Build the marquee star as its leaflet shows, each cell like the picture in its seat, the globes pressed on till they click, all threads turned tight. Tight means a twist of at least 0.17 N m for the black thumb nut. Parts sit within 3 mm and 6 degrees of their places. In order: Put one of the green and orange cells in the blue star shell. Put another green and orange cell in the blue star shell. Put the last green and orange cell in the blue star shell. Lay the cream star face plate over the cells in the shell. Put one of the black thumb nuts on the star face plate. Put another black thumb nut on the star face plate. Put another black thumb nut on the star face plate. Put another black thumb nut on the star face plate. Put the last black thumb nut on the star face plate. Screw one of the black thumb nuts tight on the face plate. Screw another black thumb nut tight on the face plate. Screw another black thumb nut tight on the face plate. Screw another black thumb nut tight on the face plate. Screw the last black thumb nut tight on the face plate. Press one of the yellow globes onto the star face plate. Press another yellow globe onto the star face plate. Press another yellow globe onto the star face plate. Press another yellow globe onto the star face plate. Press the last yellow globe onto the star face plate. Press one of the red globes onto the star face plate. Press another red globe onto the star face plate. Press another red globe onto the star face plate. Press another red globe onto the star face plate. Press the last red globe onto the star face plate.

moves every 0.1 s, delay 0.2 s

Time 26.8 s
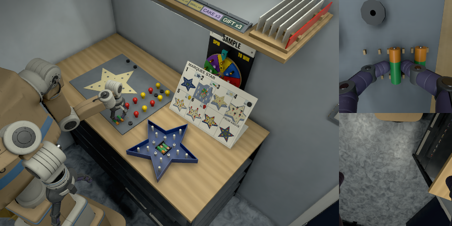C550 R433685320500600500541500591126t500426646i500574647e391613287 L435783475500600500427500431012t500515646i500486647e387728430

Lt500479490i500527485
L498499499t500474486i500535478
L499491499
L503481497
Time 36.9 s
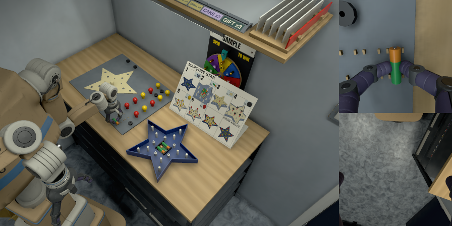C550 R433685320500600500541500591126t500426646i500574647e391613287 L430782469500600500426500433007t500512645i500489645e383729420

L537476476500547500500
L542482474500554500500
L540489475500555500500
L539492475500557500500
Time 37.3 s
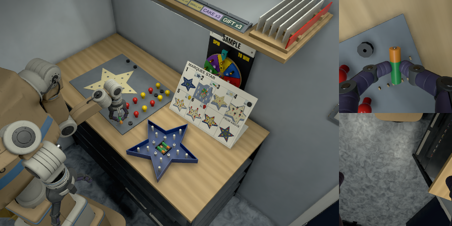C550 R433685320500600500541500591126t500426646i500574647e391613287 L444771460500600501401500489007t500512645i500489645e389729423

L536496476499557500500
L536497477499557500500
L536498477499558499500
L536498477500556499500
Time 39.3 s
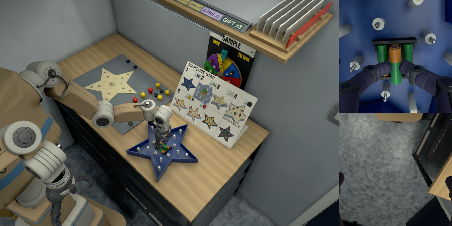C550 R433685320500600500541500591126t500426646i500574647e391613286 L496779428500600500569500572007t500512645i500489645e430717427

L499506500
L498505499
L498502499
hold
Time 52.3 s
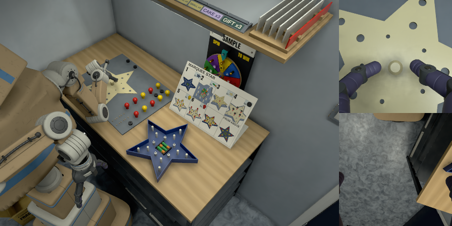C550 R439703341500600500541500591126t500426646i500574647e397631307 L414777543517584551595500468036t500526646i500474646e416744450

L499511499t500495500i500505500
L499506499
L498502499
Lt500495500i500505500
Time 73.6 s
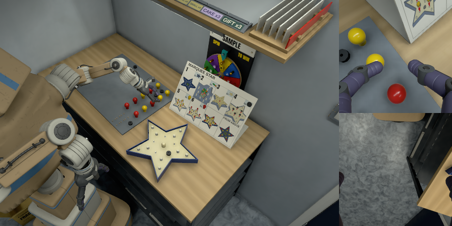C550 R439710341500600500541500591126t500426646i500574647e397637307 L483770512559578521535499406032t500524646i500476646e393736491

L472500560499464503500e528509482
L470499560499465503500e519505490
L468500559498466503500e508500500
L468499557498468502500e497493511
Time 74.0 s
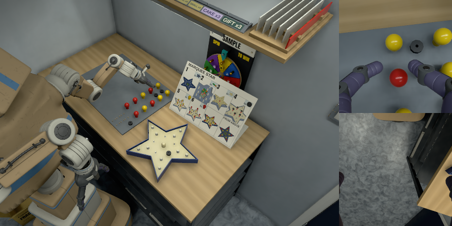C550 R439710341500600500541500591126t500426646i500574647e397637307 L473770535542580542571499430032t500524646i500476646e404742483

L466498558499470502500e491488518
L465498559499472501500e492484523
L465499555500476501500e495481524
L467501550500480501500
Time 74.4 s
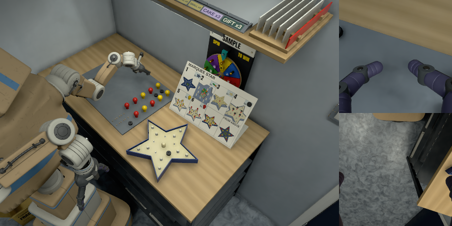C550 R439710341500600500541500591126t500426646i500574647e397637307 L460771560519583552594499466032t500524646i500476646e403737489

L473503539500486501500
L480505527500491500500
L489504512501495500500
L495501504
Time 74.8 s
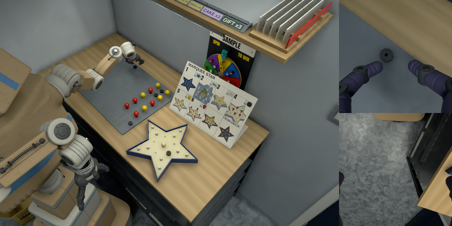C550 R439710341500600500541500591126t500426646i500574647e397637307 L448772580506584554600499490032t500524646i500476646e403730497

hold
hold
hold
hold
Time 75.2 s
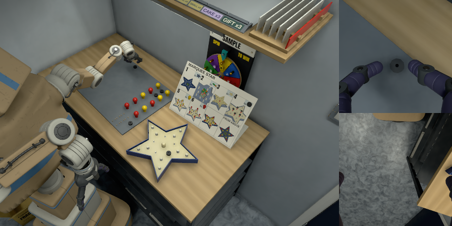C550 R439710341500600500541500591126t500426646i500574647e397637307 L446773582504584555600499494032t500524646i500476646e402729497

hold
L499499498
hold
L499499499
hold
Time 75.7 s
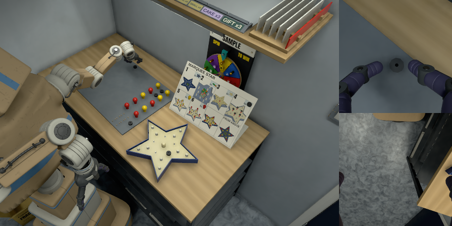C550 R439710341500600500541500591126t500426646i500574647e397637307 L446773582504584555600500493032t500524646i500476646e402729497

hold
L498503501500508500500
L498509502500516500500
L497516502500516500500
L498519502500511500500
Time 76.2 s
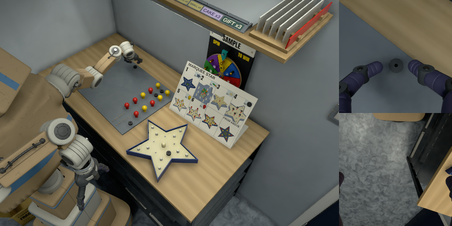C550 R439710341500600500541500591126t500426646i500574647e397637307 L446775582509584554599500483032t500524646i500476646e401730497

L499517501500506500500
L499513500t500496500i500505500
L499506499
L499502499t500496500
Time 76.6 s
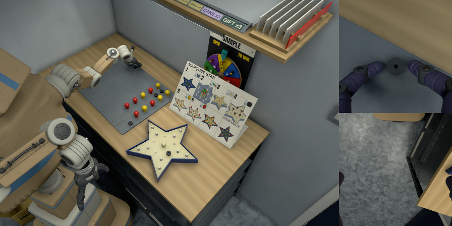C550 R439710341500600500541500591126t500426646i500574647e397637307 L446783583515584553596500472028t500522646i500478647e400730497

L499500499t500496500i500505500
Lt500496500i500505500
Lt500496500i500505500
Lt500499500i500504499
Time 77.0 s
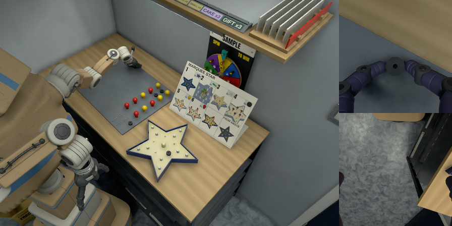C550 R439710341500600500541500591126t500426646i500574647e397637307 L446783583515584553596500473022t500519646i500481647e400730497

Lt500494498i500511496
Lt500490496i500518493e506503496
Lt500488495i500519492e512509490
L498499499t500487495i500519492e518511487
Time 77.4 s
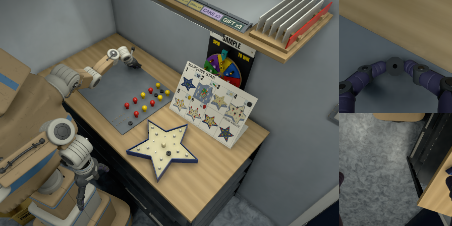C550 R439710341500600500541500591126t500426646i500574647e397637307 L447783583515584553596500472019t500518646i500483646e401730496

L498499499e520510487
L498499499500500500500e522507488
Le522504490
Le523501492
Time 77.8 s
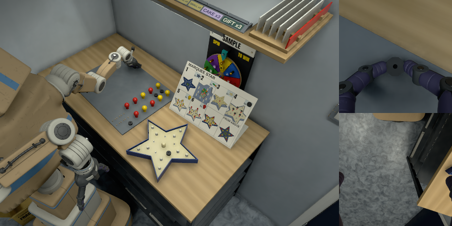C550 R439710341500600500541500591126t500426646i500574647e397637307 L446783583516584552596500472018t500517645i500483646e408735491

L499496498e521499494
L500488497e513498497
L503479494500502500500t500488495i500518493
L512472482500505500500t500492497i500512496
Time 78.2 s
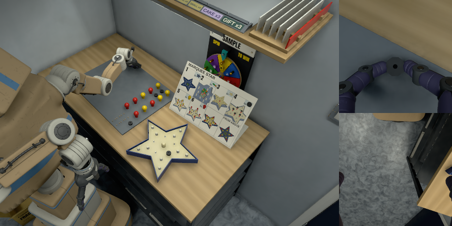C550 R439710341500600500541500591126t500426646i500574647e397637307 L447782583516584552596499472018t500517645i500483646e415735488

L522471468500507500500t500495498i500509497
L530475456500509500500t500493498i500511497
L535482448500512500500t500492497i500513495
L535489444500514500500t500490496i500515494
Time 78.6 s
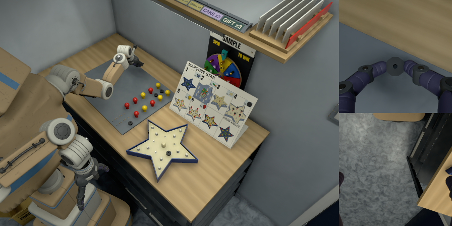C550 R439710341500600500541500591126t500426646i500574647e397637307 L455772571520584551593500464019t500518646i500483646e416739482

L534494442500515500500t500489496i500517494
L531497442499516500500t500487495i500519492
L529499441499517500500
L527499439499518500500
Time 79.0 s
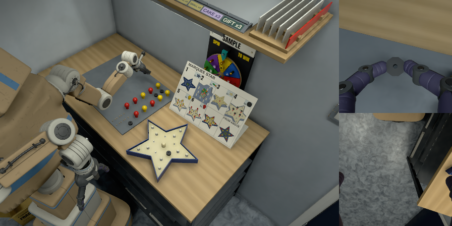C550 R439710341500600500541500591126t500426646i500574647e397637307 L469769548530584546584500446018t500517645i500483646e414746471

L526499438500518500500
L524499436500519499500
L520499436499519499500
L518499434499520500500
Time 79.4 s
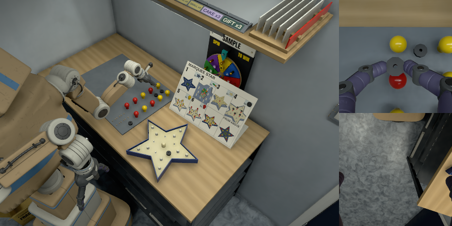C550 R439710341500600500541500591126t500426646i500574647e397637307 L480769523540584538568501427018t500517645i500483646e412750460

L516498436500520500500
L513499435500520500500e495504470
L511499433499520500500
L509499432499519500500
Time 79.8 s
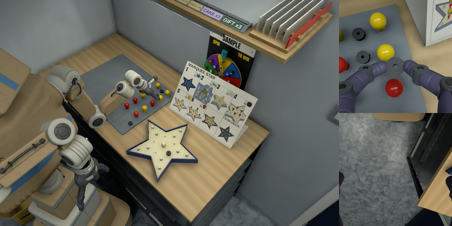C550 R439710341500600500541500591126t500426646i500574647e397637307 L487769492549584524542501409018t500517645i500483646e408752448

L506498434499518500500
L503499432499518500500
L501499433500517499500
L499499434500516499500
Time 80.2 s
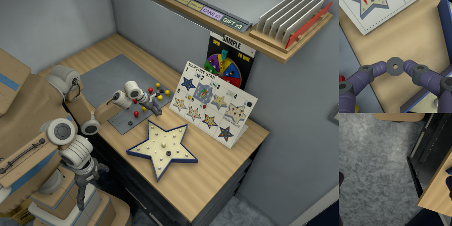C550 R439710341500600500541500591126t500426646i500574647e397637307 L490769465553584510518501402018t500517645i500483646e403753441

L496499433499516500500
L494500433499515500500
L492502433499513500500
L491504439499511500500
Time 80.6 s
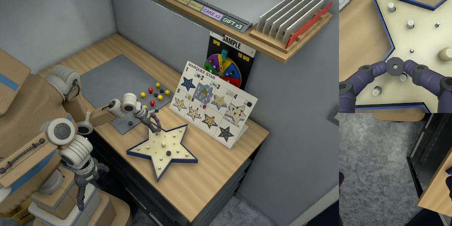C550 R439710341500600500541500591126t500426646i500574647e397637308 L489769441555584501500501400018t500517645i500483646e397754444

L491507447499509500500
L492509464499506500500
L494510479
L496506491t500488495i500518493
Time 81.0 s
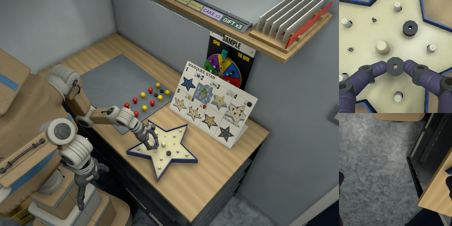C550 R439710341500600500541500591126t500426646i500574647e397637308 L485773419555583494487501401018t500517645i500483646e401752455

L498502497499501501500t500490496i500516494
Lt500494498i500510497
Lt500495499i500508498
hold
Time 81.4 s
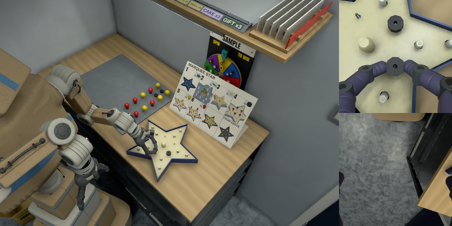C550 R439710341500600500541500591126t500426646i500574647e397637308 L485774418554584493487500401019t500518646i500483647e401753454

Lt500494498
Li500509497
L499498500
hold
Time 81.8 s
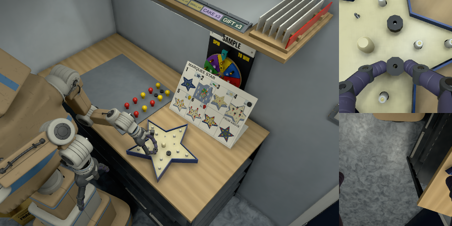C550 R439710341500600500541500591126t500426646i500574647e397637308 L485774418554584492486500401019t500518646i500482647e401753454

hold
L499498499
L499499498
L499502498
L498504499
L498504499
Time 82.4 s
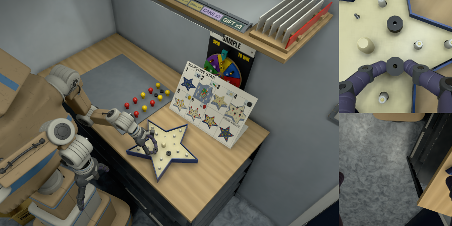C550 R439710341500600500541500591126t500426646i500574647e397637308 L485774418554584493487500401019t500518646i500482647e401752455

L498504499
L499504499
L499503500
hold
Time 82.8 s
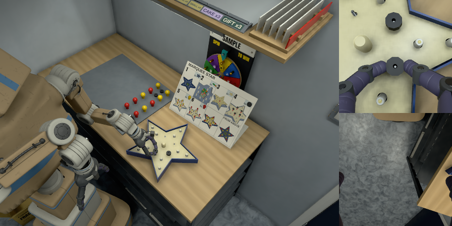C550 R439710341500600500541500591126t500426646i500574647e397637308 L485777418554584493487500401019t500518646i500482647e401752457

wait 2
Lt500497499i500504499
Lt500499500i500501500
Lt500502500i500498500
Lt500504500i500496500
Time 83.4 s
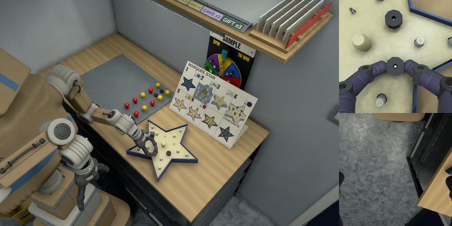C550 R439710341500600500541500591126t500426646i500574647e397637308 L485777418554584493487500401021t500519646i500481647e401752457

Lt500504500i500496500
hold
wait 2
L499494500t500502500i500498500
L499486501
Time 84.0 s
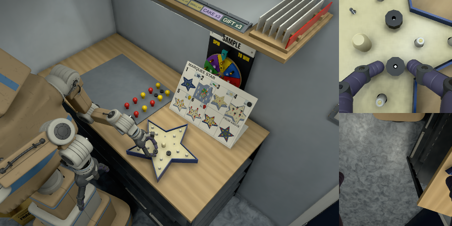C550 R439710341500600500541500591126t500426646i500574647e397637308 L485777418554584493486500401029t500523646i500478647e401752457

L504479510
L510475525500501499500
L515477541
L517482555501501500500
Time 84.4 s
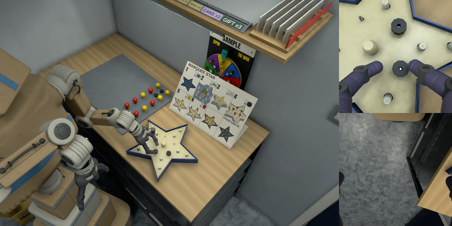C550 R439710341500600500541500591126t500426646i500574647e397637308 L487771423554584492486499401032t500524646i500476647e399753446

L516488563501501500500
L513493566501502500500
L509496568
L505497570502502500500
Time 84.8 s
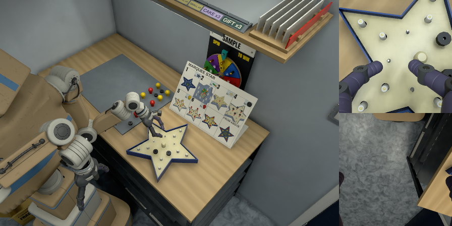C550 R439710341500600500541500591126t500426646i500574647e397637308 L494766446554584489483498402032t500525646i500476647e410750426

L501498570502502500500
L497498570502502500500
L492498569
L487497567501501500500
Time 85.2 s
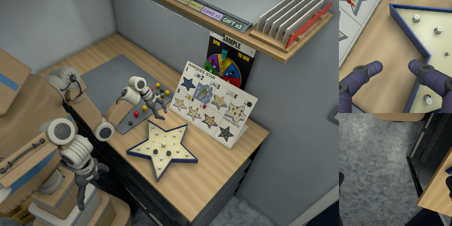C550 R439710341500600500541500591126t500426646i500574647e397637307 L496766474553584488479499402032t500525646i500476647e428745431

L483498566501502500500
L480501564501502500500
L478504560501501500500
L476508554501501500500
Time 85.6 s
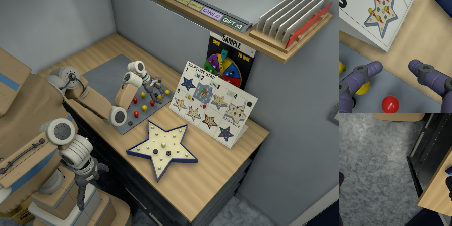C550 R439710341500600500541500591126t500426646i500574647e397637307 L490766501553584486476499403032t500525646i500476647e438740449

L479511543
L485512528
L492509513501500501500
hold
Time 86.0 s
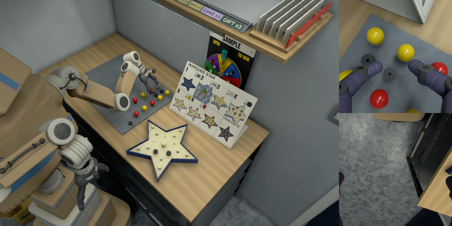C550 R439710341500600500541500591126t500426646i500574647e397637307 L483771519553583486475500403032t500525646i500476647e439736462

L498500500
hold
hold
L499504499500498500500
L499510498500497500500
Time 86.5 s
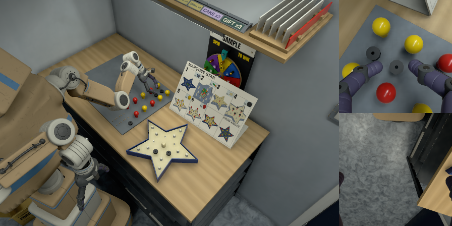C550 R439710341500600500541500591126t500426646i500574647e397637307 L482773520553584486475500403032t500525646i500476647e438736463

L499517498
L499520499
L499518499500499500500
L499513499t500495500i500506500
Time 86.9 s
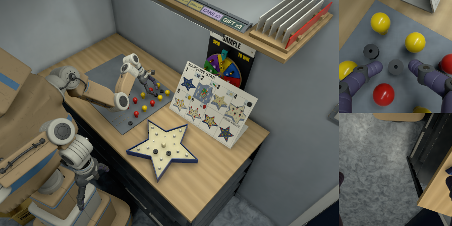C550 R439710341500600500541500591126t500426646i500574647e397637307 L482778520553584487477500403032t500525646i500476647e438737461

L499506499
L499502500t500495500i500506500
Lt500495500i500507499
L498500499500500500500t500495500i500507499
